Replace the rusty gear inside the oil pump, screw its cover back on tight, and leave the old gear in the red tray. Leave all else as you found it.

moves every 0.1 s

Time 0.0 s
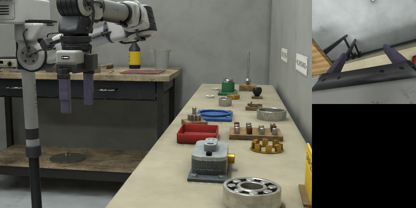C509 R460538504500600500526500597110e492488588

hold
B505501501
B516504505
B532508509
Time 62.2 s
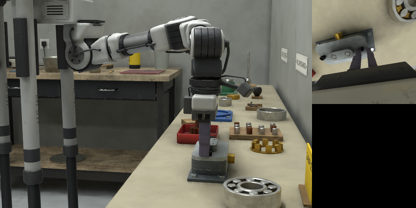C509 R531560485500600501482501402018e524497574

R517500500
R508500509
R494500512
R482500509
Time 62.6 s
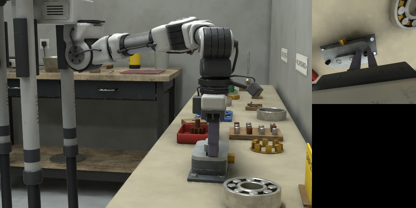C509 R534560485500600499481499402018e525496576

R481498505
R486496500
hold
hold
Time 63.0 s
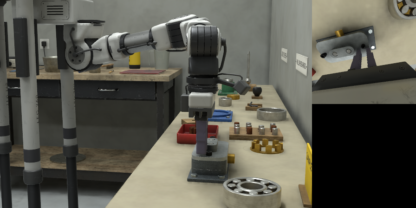C509 R529559486500600500481500402016e525495576

hold
hold
hold
R499500499
hold
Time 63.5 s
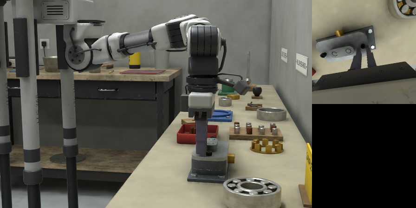C509 R528559486500600500481500402016e525495576

hold
hold
R501488502
R502478507500500500506
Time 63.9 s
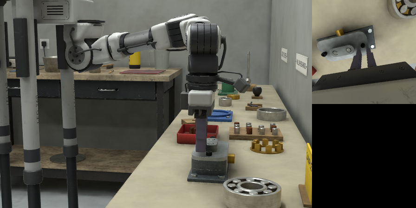C509 R529557486500600500481500402016e524495576

R508479525
R514490545
R520498557500500500500e520493557
R519499556e517497556
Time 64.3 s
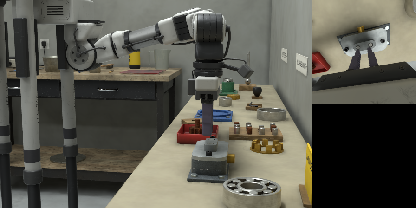C509 R534553504500600500481500402022e530490591

R514500545
R510500531
R505501516
R502500506
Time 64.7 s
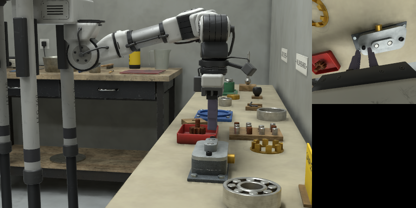C509 R538553515500600500481500402022e533489605

hold
hold
R500508500
R501516500
R500520499
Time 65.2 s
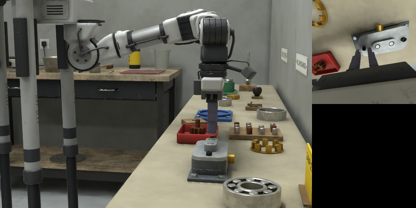C509 R538555515500600500481500402022e534490605

R499517499500500500494
R496511501
R493505502
R492500499
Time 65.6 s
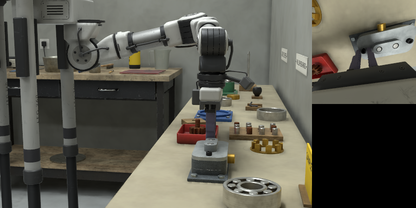C509 R537560515500600500481500402016e534492605

R495499496
R509499494
R520500494
R520500498
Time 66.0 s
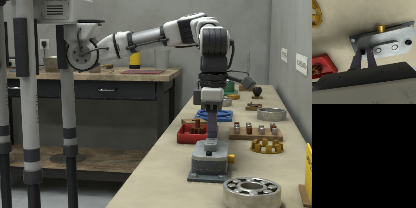C509 R539560514500600501481501402017e534493604

R509500505
R491500508
R479499507
R479500500
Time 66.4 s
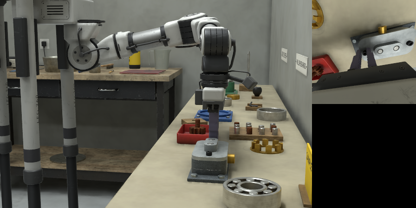C509 R538560515500600500481500402017e534492606

R491500492
R509500489
R522500492
R522500499
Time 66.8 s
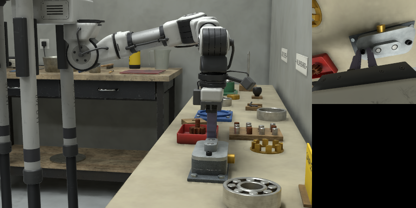C509 R539560514500600501482501402017e534493603

R509500508
R491500512
R479499508
R479500500
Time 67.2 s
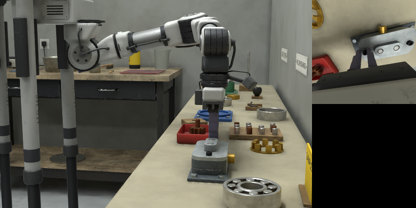C509 R538560515500600499481499402017e534492606

R491500492
R509500488
R522500492
R522500499
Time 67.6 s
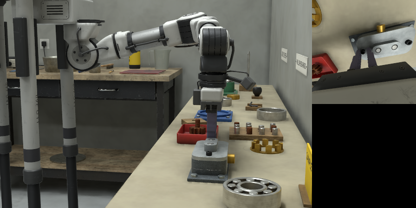C509 R539560514500600501482501402017e534493603

R509500508
R491500512
R479499508
R479499500
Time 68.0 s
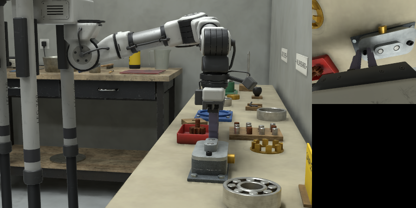C509 R538560515500600499481499402017e534492606

R491499492
R509500488
R521501492
R521500499
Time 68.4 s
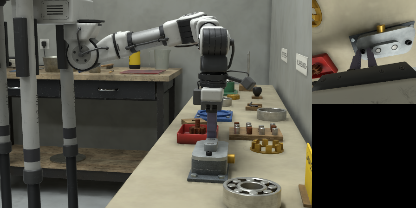C509 R539560514500600501482501402018e534493603

R509500508
R492500512
R479500508
R479500500
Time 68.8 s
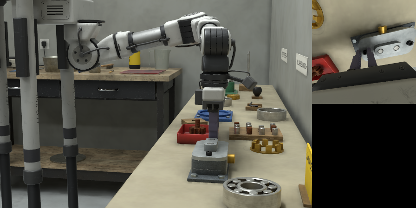C509 R538560515500600499481499402017e534492606

R491500492
R509500488
R521500492
R522500499
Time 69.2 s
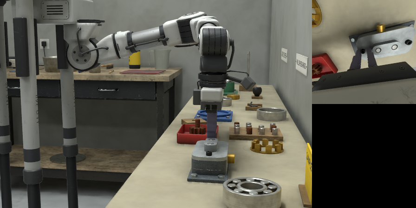C509 R539560514500600501482501402018e534492603

R509500508
R492500512
R479500508
R479500500
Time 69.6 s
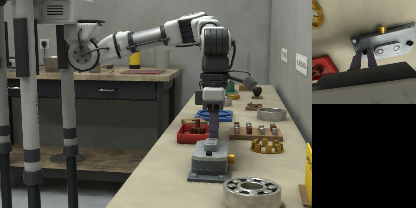C509 R538560515500600499481499402017e534492606

R491499492
R509500488
R521500492
R524500499
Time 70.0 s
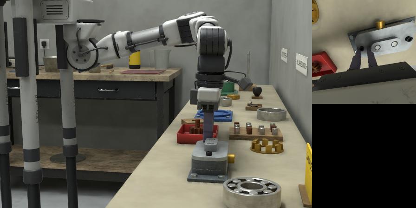C509 R536560514498600502481502402019e534492603

R518501507
R494502511
R481498508
R478499500
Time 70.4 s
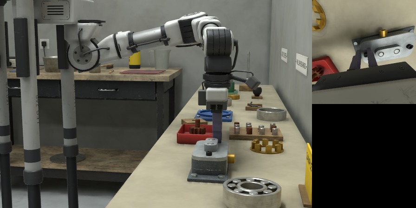C509 R540561515501600499482499402018e534492606

R485499493
R505499489
R518501492
R518500500
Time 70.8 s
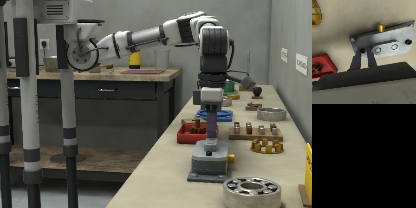C509 R538560514499600501481501402018e534492603

R510500508
R494500511
R483500509
R482498504
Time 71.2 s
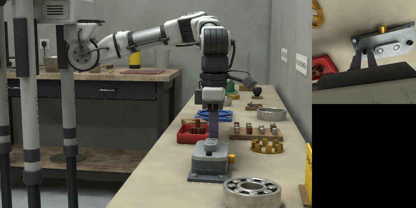C509 R538560515500600499481499402018e534491606

R486497500
R493497498
hold
hold
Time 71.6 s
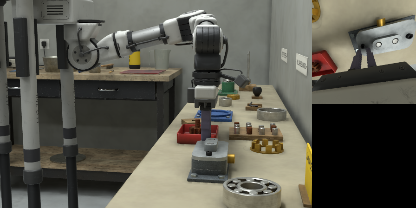C509 R534559515500600500481500402016e534491606

hold
hold
R500486500
R500471501
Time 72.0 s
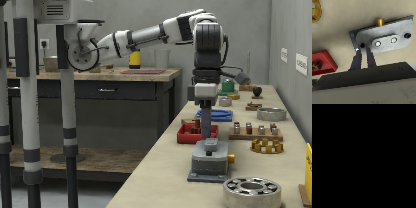C509 R535556515500600500481500402016e534490606

R502455506500502500500e496483507
R505452515501504500528
R511466536503509499500
R517486555504513499500
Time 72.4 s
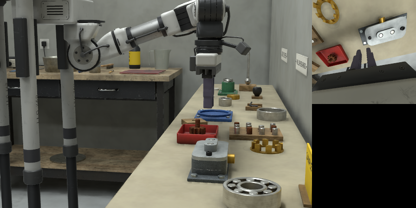C509 R537540525501600502473503404022e532482612

R520499567505516499500
R521501568505516498500
R520500567505516498500
R521500567505516498500
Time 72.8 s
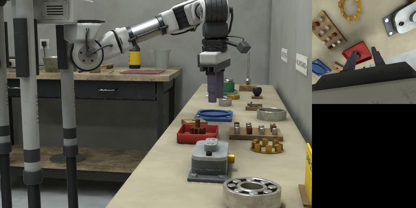C509 R546540552505600508452509413044e530481635

R521500567505517497500
R521500567505517497500
R521499566505516497500
R521500566505516497500
